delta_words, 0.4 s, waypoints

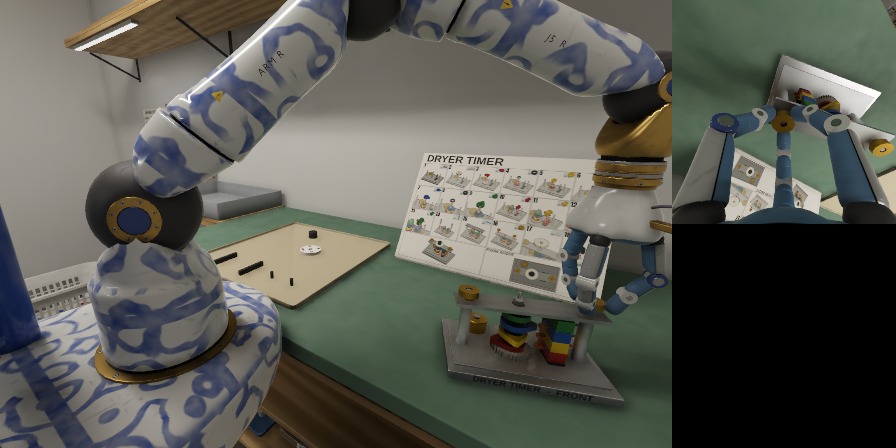R 335 208 354, 1 100 0, -91 1 42, 24, tips 0 -20 147, 15 9 147, -20 11 147. Base. Camera 320, 0 29 96, 100 0 0

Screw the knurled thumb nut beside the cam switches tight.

R left 2 away 2 cw 49 close 18t500513495i489495493m514491494 B500500499
